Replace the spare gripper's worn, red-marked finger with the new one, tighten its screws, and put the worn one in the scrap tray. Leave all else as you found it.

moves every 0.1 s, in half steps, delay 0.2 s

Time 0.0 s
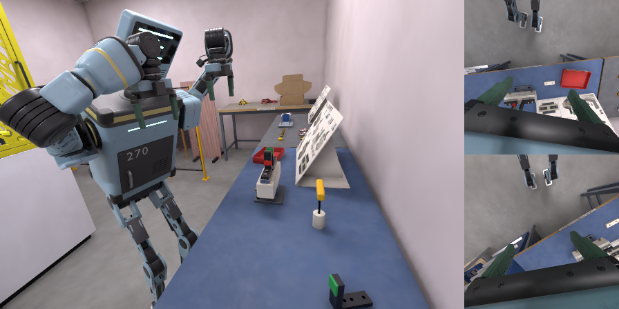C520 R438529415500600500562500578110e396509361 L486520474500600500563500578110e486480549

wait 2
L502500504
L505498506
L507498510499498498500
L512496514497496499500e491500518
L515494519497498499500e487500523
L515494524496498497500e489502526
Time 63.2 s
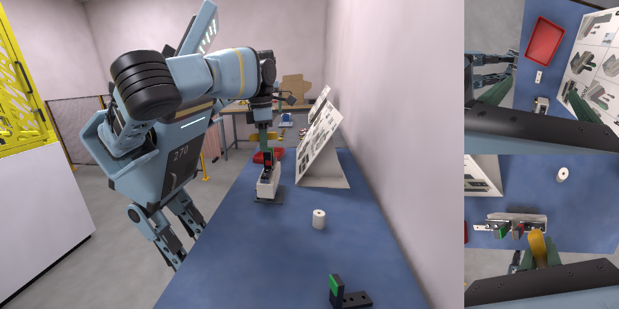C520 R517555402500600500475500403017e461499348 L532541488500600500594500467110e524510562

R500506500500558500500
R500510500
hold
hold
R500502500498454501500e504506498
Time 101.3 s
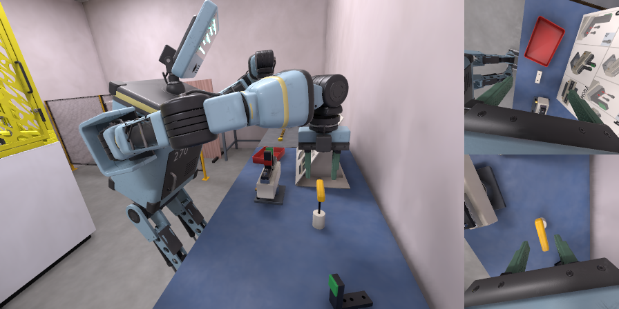C520 R550563375500600500595500469050e476515355 L532541488500600500594500467110e524510562

R500476500
R500492500
hold
hold
hold
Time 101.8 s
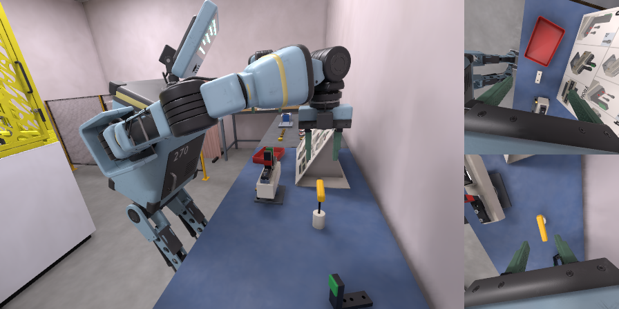C520 R550554375500600500595500469050e476512357 L532541488500600500594500467110e524510562

B506500500
B514501500
B516501500
hold
hold
hold
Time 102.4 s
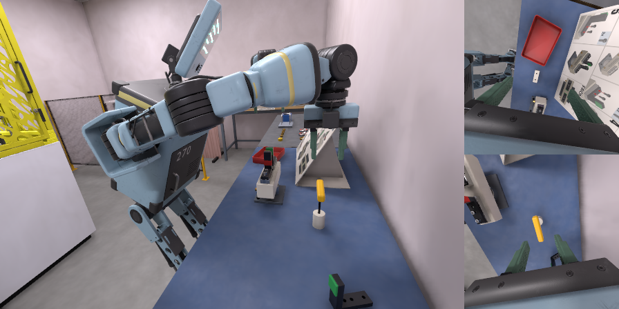C520 R555555373500600500595500469050e481512355 L538542486500600500594500467110e529510560

hold
hold
hold
hold
hold
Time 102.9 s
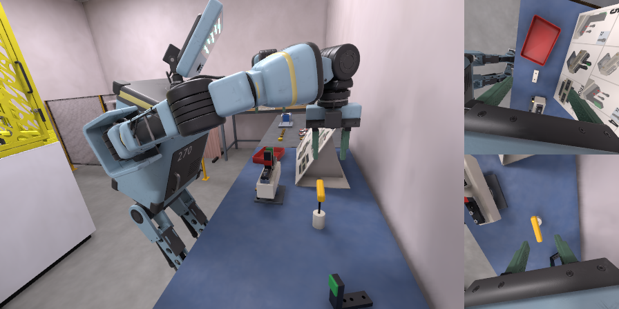C520 R554554373500600500595500469050e480512355 L537542486500600500594500467110e529510560

hold
hold
R494484505500514500470
R484468513500532500500
R474474520500560500500e482474491
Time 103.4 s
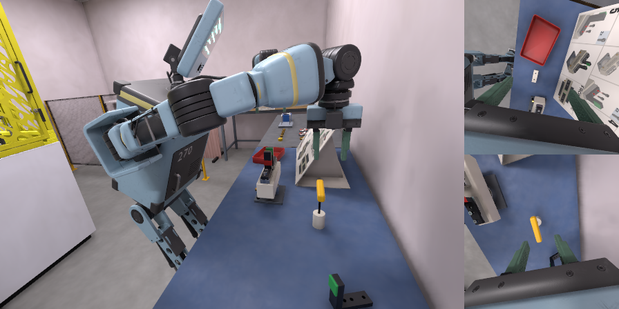C520 R554554373500600500595500468049e480512355 L537541486500600500594500467110e529510560

R468494525500584500500e476476483
R468504525500592500500e476484481
R468508525502596499500e479486481
R466514526502598499500e480486483
R466514526500600500500e483484489
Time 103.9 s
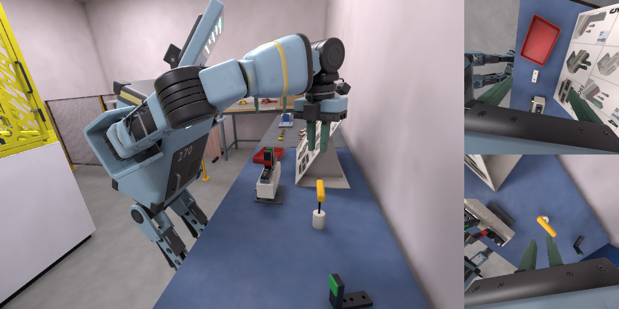C520 R547550379500600500553500415020e475506351 L537541486500600500594500467110e529510560

R466514526501600502500e482482491
R466516526501602502500
R466516526500602500500
R468516525500600500500
R466514526502600499500
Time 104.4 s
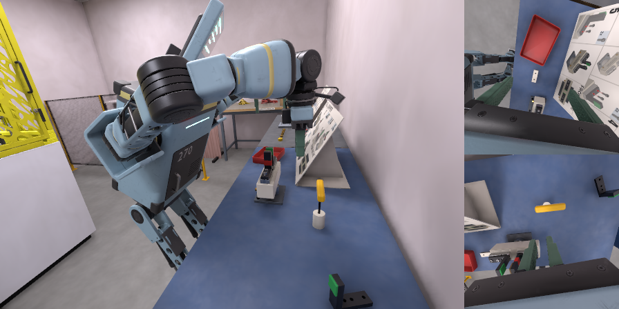C520 R537555387500600500463500407020e470501348 L537541486500600500594500467110e529510560

R466514526500602500500e483474502
R465516527501606502500e483470506
R466516529501606502500e484470508
R465516527500604500500e485470510
R463524528500584500500e487474509
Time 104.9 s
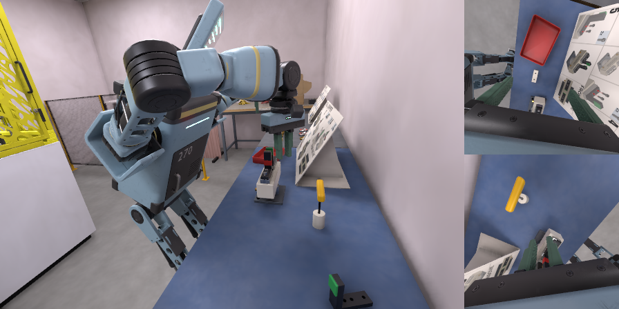C520 R528559394500600500402500479020e465495349 L537541487500600500594500467110e529510560

R460536532502552499500
R466542529502524499500
R478546518
R488536508
R495516503
